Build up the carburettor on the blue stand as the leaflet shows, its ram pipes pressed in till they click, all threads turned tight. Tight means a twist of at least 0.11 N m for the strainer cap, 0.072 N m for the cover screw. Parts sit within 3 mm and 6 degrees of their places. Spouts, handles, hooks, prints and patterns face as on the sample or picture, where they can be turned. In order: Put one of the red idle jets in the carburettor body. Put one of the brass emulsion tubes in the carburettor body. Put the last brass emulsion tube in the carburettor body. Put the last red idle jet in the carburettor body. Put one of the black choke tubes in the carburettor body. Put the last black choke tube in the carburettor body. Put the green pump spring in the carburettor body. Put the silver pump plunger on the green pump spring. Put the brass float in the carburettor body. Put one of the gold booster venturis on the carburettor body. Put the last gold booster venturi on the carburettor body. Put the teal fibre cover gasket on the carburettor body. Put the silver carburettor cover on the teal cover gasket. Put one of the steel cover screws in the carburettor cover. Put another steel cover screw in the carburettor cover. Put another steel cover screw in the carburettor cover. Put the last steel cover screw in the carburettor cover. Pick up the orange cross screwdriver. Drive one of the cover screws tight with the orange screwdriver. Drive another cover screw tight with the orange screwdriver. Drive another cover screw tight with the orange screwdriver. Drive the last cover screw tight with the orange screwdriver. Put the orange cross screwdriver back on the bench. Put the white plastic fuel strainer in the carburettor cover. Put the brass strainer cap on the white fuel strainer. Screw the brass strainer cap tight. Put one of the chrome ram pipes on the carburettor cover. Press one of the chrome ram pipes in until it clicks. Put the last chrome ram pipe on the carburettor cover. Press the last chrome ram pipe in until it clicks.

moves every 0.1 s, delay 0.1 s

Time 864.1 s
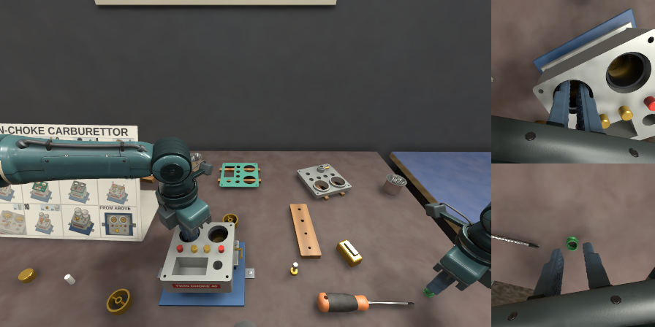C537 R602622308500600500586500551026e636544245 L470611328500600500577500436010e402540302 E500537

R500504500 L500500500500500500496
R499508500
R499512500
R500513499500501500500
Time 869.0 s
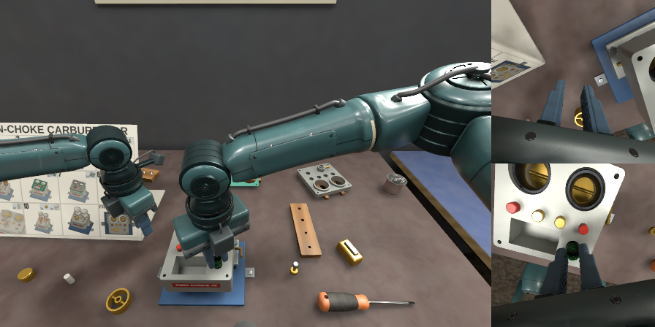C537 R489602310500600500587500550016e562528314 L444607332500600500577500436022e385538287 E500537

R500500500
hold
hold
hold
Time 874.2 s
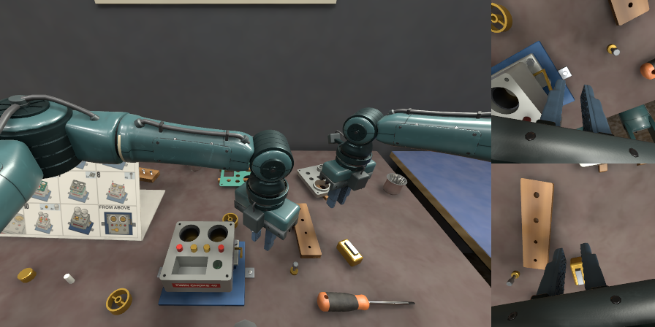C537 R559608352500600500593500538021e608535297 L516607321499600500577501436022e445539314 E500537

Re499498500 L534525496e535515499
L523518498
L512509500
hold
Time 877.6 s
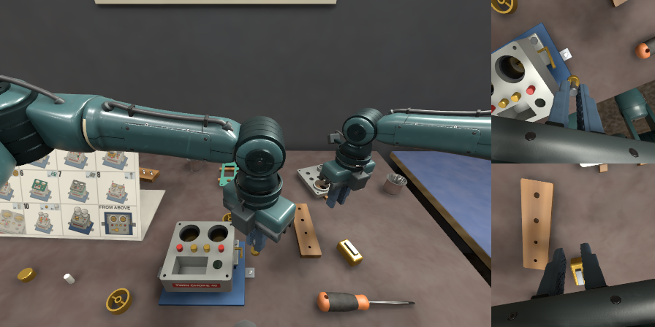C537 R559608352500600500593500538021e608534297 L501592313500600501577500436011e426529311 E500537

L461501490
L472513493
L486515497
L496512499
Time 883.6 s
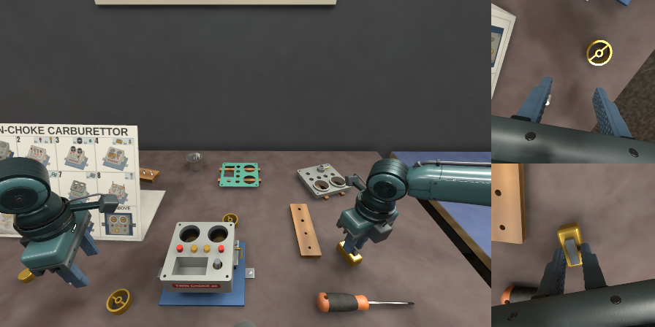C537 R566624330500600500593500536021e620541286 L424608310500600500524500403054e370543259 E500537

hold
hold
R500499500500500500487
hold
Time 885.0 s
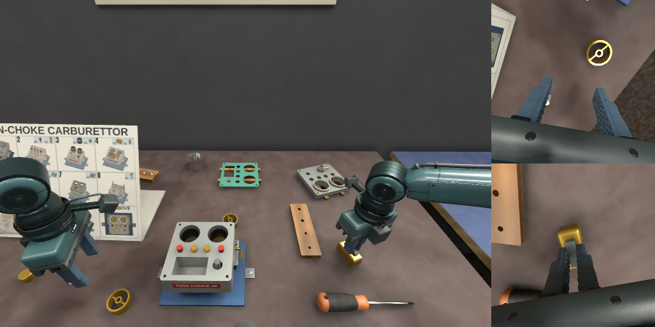C537 R566624330500600500593500536011e620541286 L424608310500600500524500403054e370543259 E500537

R498488500500499500500
R490478498500495500500
R479470495500491500500
R466466492500487500500e487483513
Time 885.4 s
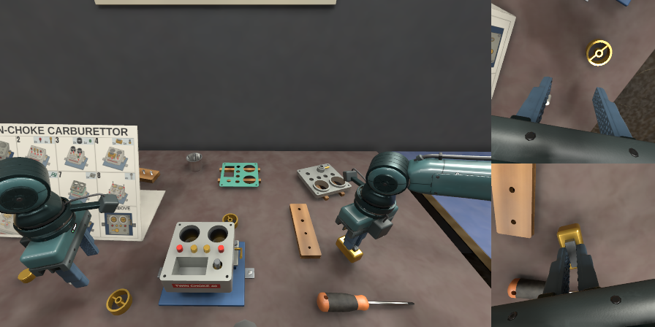C537 R561615329500600500590500543011e619538286 L424608310500600500524500403054e370543259 E500537

R457468489500484500500e480481519 Le500498500
R451470488500481500500e475484523
R449473488500480500500e470485525
R449476489500479500500e466485525
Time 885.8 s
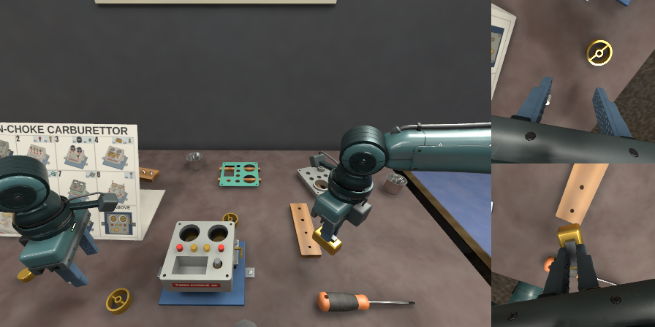C537 R541601324500600501575499566011e608530296 L424607310500600500524500403054e370542259 E500537

R448477489499478500500e463486524
R448478489499478501500e460488522
R448480488500478501500e457490520
R448482488501479500500e454491518
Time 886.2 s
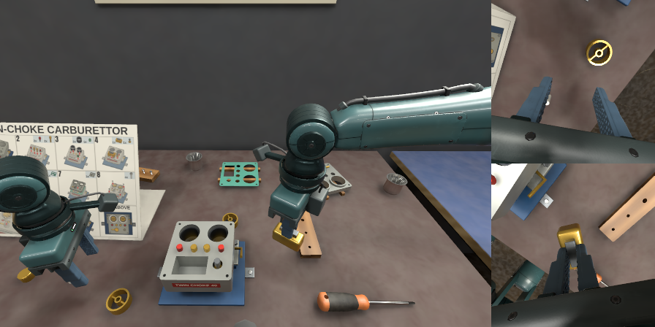C537 R517591319500600500549500587011e590524306 L424607310500600500524500403054e370542259 E500537

R447484488500479500500e452492515
R445488487500479501500e449494512
R444494487500480501500e448499510
R445502488500483501500e447503507
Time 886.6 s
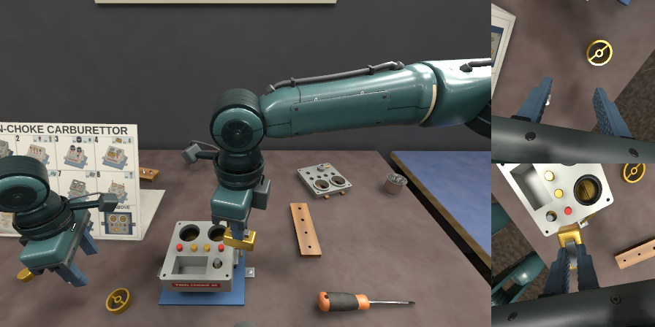C537 R493586313500600500519500598011e568521312 L424607310500600500524500403054e370542259 E500537

R449510489500485501500
R464517492501488501500
R479521495501492501500
R491518498500496500500
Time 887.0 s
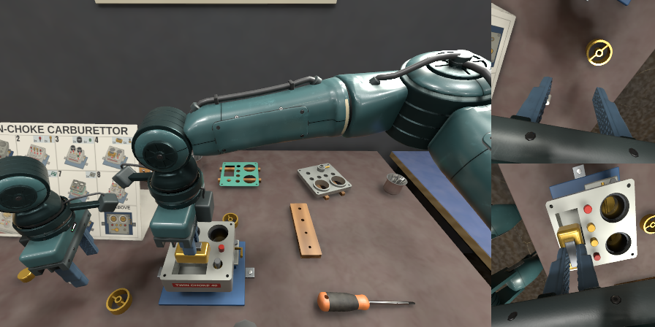C537 R476593309500600500500500600011e551526313 L424608310500600500524500403054e370542259 E500537

R498512500
R500506500
hold
hold
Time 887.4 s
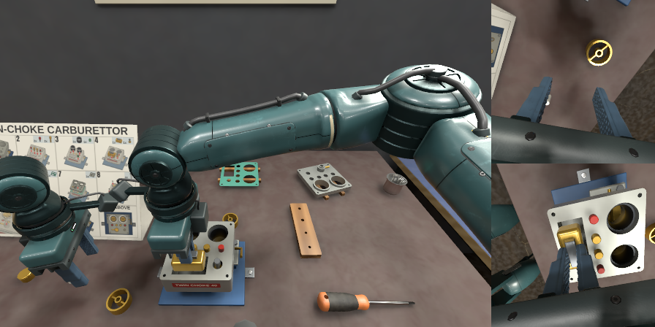C537 R476596309500600500499500600011e550528313 L424608310500600500524500403054e370542259 E500537

hold
R500501501500502500500
R500503501
R500505501500502500500
R500506500500501500500
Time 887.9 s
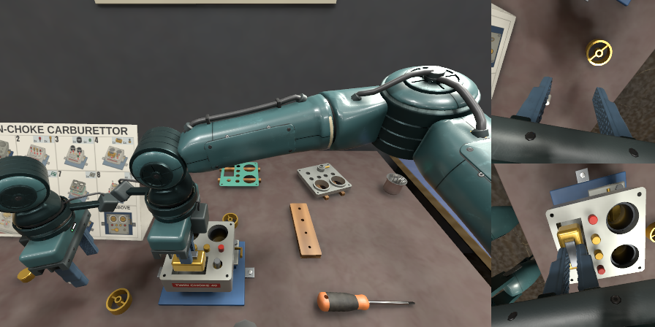C537 R476597309500600500502500600011e550528313 L424608310500600500524500403054e370542259 E500537

R500506500
R500505500
R500505500
R499506500
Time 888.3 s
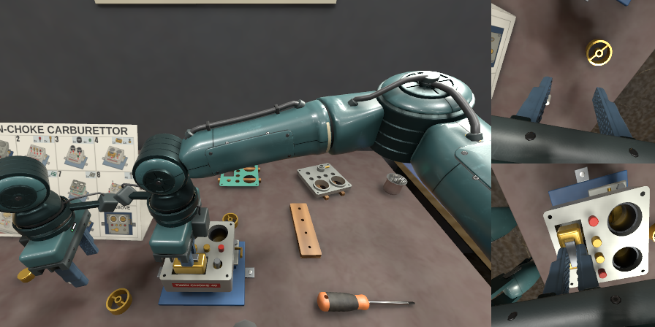C537 R476600309500600500502500600011e550530314 L424608310500600500524500403054e370542259 E500537

R499506500
R500505500
R500505500
R500505500
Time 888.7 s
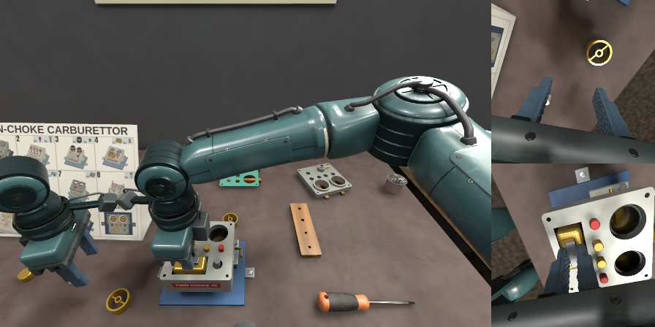C537 R475602309500600500502500600011e549531314 L424608310500600500524500403054e370542259 E500537

R500506500
R500506500
R500505500
R500505500
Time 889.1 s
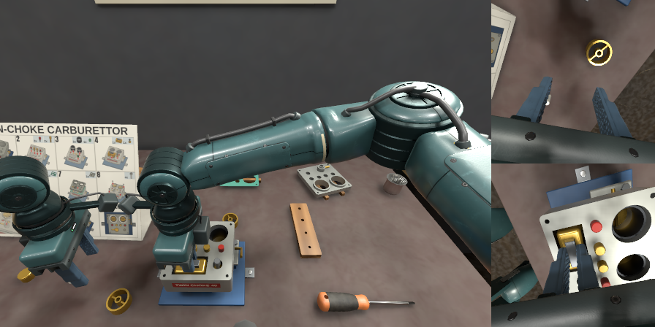C537 R475605309500600500502500600011e549533314 L424608310500600500524500403054e370542259 E500537

R500505500e500500500
R500505500e500500500
R500505500e499501500
R500505500
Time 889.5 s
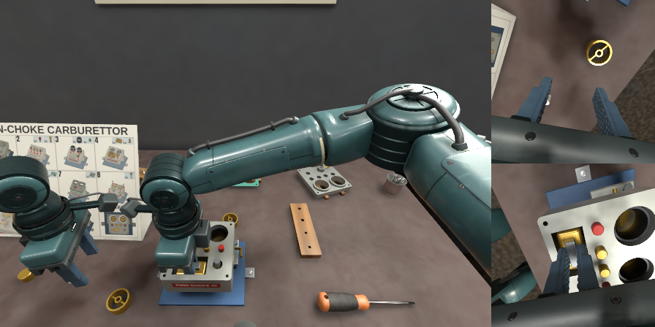C537 R475607309500600500502500600011e548533314 L424608310500600500524500403054e370542259 E500537

hold
R500500500
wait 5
R500500500500500500510
R500500500500500500504
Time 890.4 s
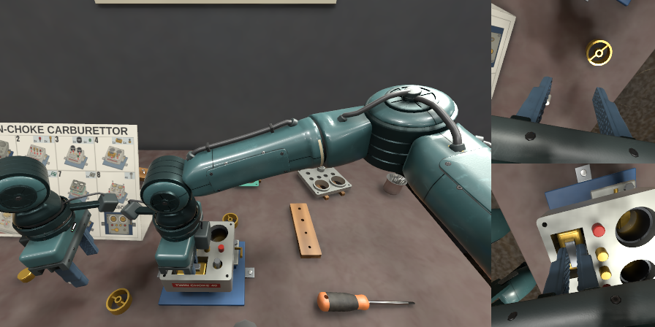C537 R475607310500600500502500600015e548533314 L424608310500600500524500403054e370542259 E500537

R500500500500500500497
R500495500
R500489500
R501482503500506500500
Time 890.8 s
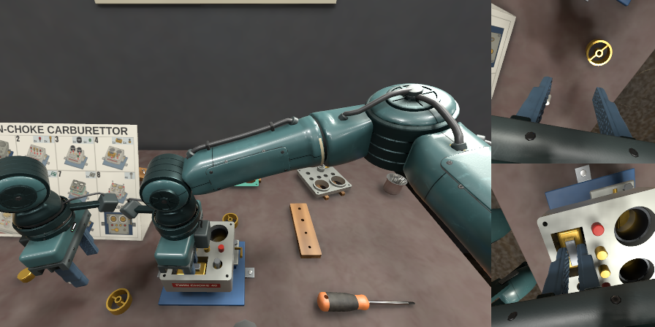C537 R475605309500600500502500600012e549532314 L424608310500600500524500403054e370542259 E500537

R503477508500514500500
R506478517500524500500
R509481528500533500540
R511488533499537500540e510491499
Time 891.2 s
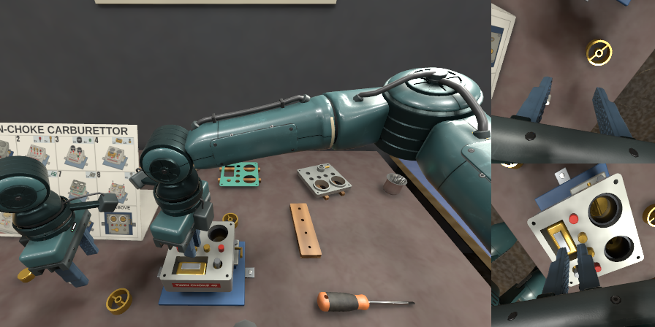C537 R478596317500600500536500593019e552528313 L424608310500600500524500403054e370542259 E500537

R511494534499538500536
R510500532500538500500
R510505530500539500500
R510509529500540500500e502504501
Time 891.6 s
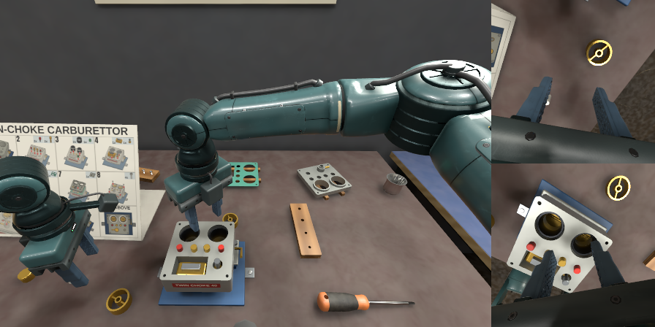C537 R483595331500600500582500557054e555527314 L424608310500600500524500403054e370542259 E500537

R509513527500539500500e500505501
R508518526500539500500e498507501
R508521524500539500500e498509501
R508524522500539500500e496513502
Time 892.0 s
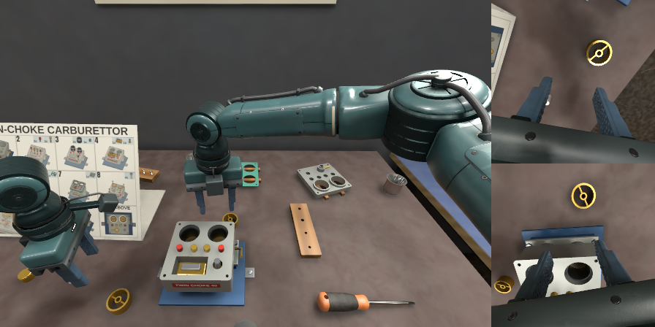C537 R487603343500600500600500500055e554531314 L424608310500600500524500403054e370542259 E500537

R507527520500538500500e495516502
R507531519500537500500e495516501
R507532518500535500500
R506527515500527500500
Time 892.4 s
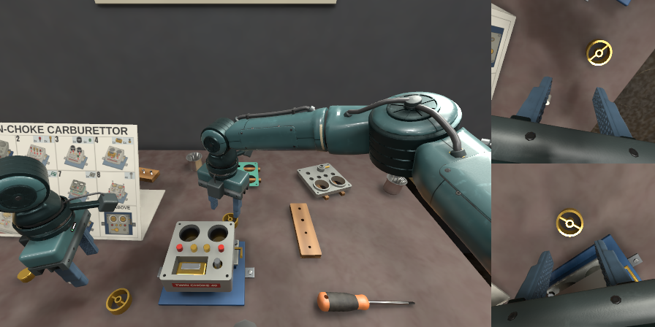C537 R490616351500600500585500447055e551538315 L424608310500600500524500403054e370542259 E500537

R504520510500517500500
R502510505501508500500
R501503502501503500500
hold
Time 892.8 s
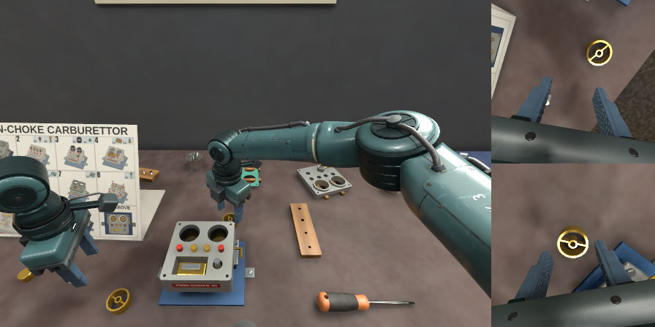C537 R491621354500600500574500433055e550542315 L424608310500600500524500403054e370542259 E500537

R500500500
hold
R500503500500502500500
R500509500500506500500
R501513500500507500500
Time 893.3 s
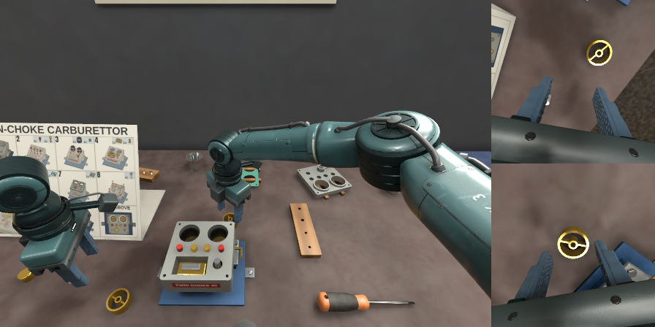C537 R491622354500600500573500431055e550543315 L424608310500600500524500403054e370542259 E500537

R500514500500505500500
R500512501
R500509500
R500505500
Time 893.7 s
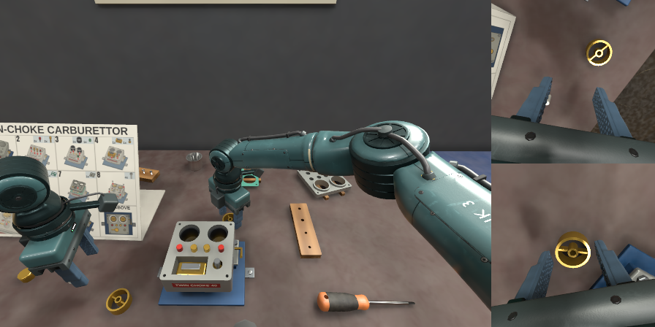C537 R491628354500600500568500427055e549546315 L424608310500600500524500403054e370542259 E500537

hold
hold
R500500500500500500460
R500500500500500500460
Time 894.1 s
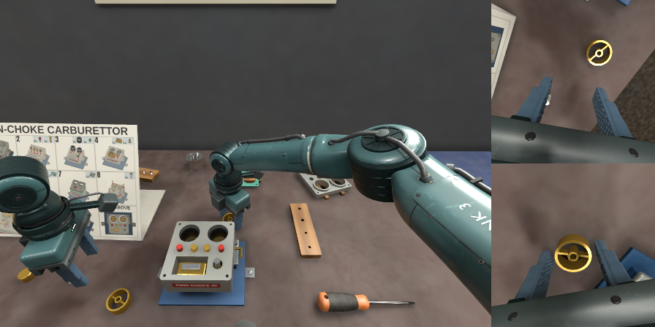C537 R491629354500600500568500427052e549547315 L424608310500600500524500403054e370542259 E500537

R500500500500500500460
R500500500500500500490
R500500500500500500490
R500500500500500500490
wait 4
R500494500500499500500
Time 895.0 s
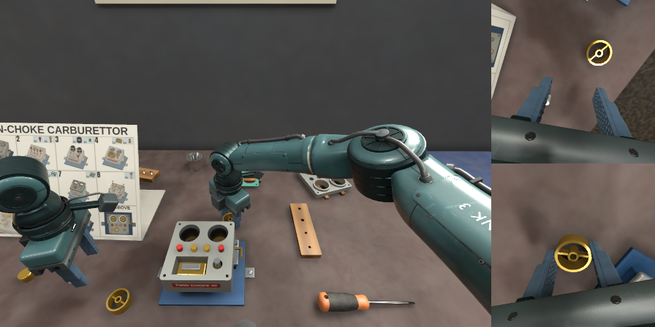C537 R491629354500600500568500427042e549547315 L424608310500600500524500403054e370542259 E500537

R500486499500496500500
R499472497500488500500e506481501 Le501500500
R498461495500479500500e507474500
R497455490500471500500e510472499
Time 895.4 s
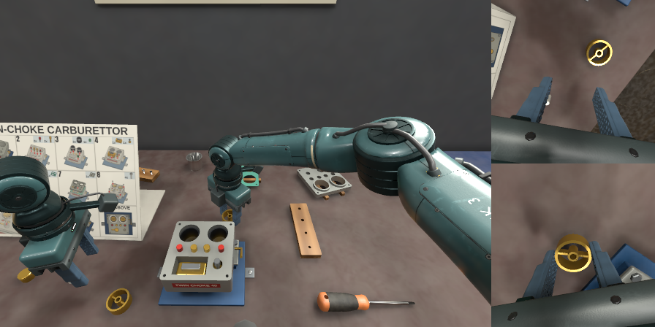C537 R491620353500600501577500437042e551539315 L424608310500600500524500403054e370542259 E500537

R496455484500466500500e509474499
R495458478500464500500e509476498
R494464473500464500500e509479497
R494473465500465500500e509482497
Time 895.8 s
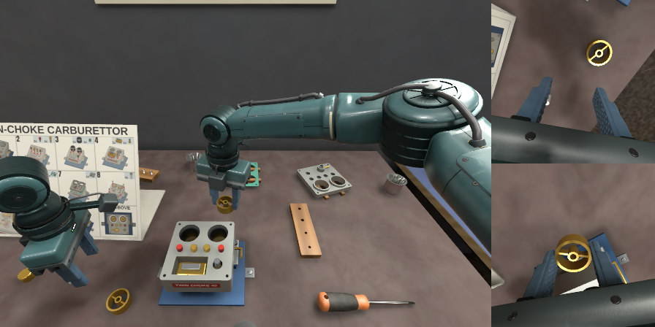C537 R489601345500600501599500484042e556528314 L424608310500600500524500403054e370542259 E500537

R495485460499467500500e508489498
R497501465499474499500e505496499
R498513474500482500500
R499515485500490500500
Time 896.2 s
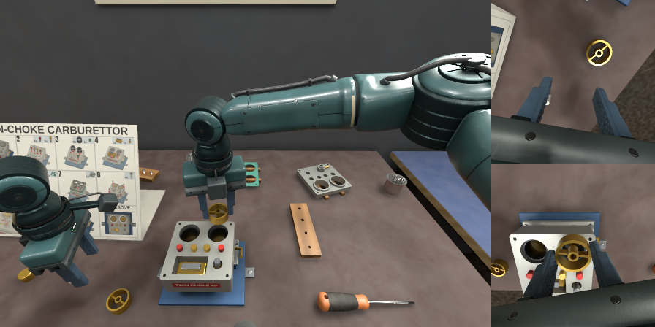C537 R487597330500600500596500528042e559526313 L424608310500600500524500403054e370542259 E500537

R500511495500496500500
R500506500
hold
hold
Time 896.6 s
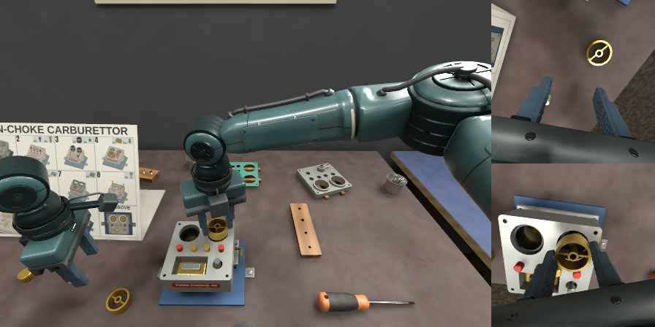C537 R487601328500600500594500535042e559527314 L424608310500600500524500403054e370542259 E500537

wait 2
R499502501
R499503501
R500504500
R500504500
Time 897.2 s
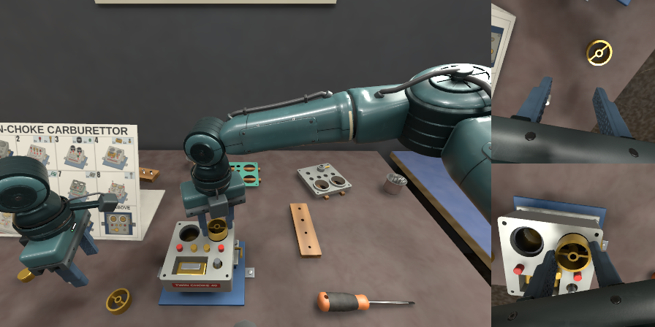C537 R487602328500600500594500534042e558528314 L424608310500600500524500403054e370542259 E500537

R500505500
R500504500
R500504500
hold
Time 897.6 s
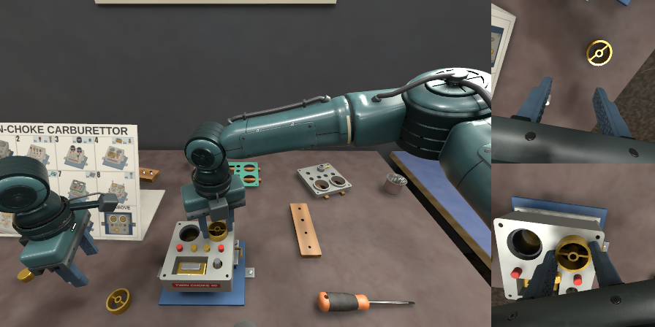C537 R487604328500600500594500534042e558529314 L424608310500600500524500403054e370542259 E500537

R500501500
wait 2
R500500500500500500510
R500500500500500500507
hold
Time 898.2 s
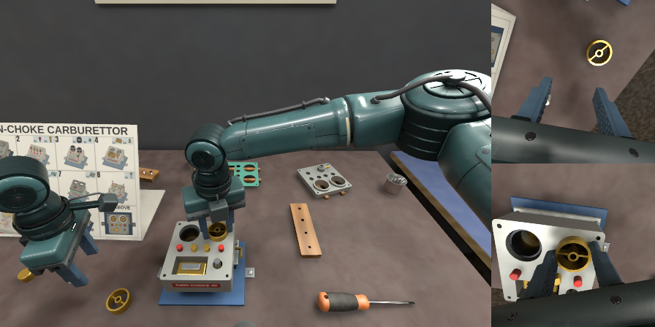C537 R487604328500600500594500534047e558529314 L424608310500600500524500403054e370542259 E500537

hold
R500497500
R500490500
R504483501500501500500
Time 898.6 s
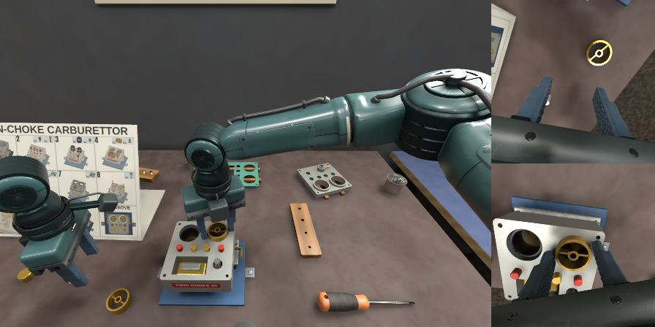C537 R487603328500600500594500534049e558529314 L424608310500600500524500403054e370542259 E500537

R511477502500503500500
R526476505500505500500
R544481508500508500500e542485492
R556488510499511500540e550489489
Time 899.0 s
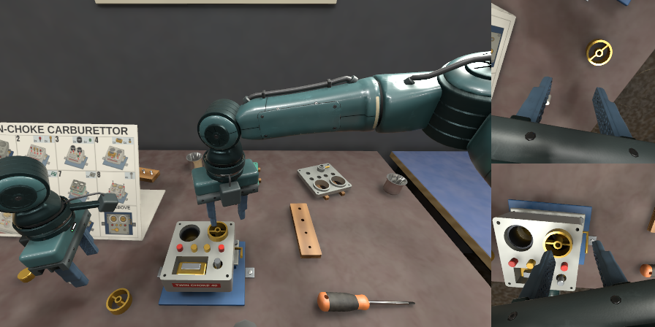C537 R498593330500600501596500527049e570523312 L424608310500600500524500403054e370542259 E500537

R561495511499513500540e552496486
R563501512500514500540e552501483
R563505512500515499533e549503480
R563509512500516499500e545505478
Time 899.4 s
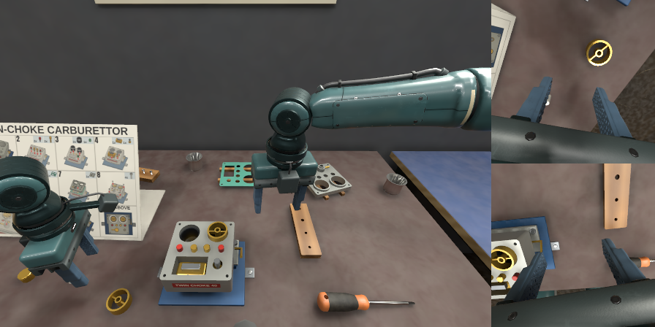C537 R525593335499600500600501506081e593522304 L424608310500600500524500403054e370542259 E500537

R562512512500516500500e541508477
R561514512500515500500e537511477
R560517513499515500500e532513478
R560518513500515499500e528512478
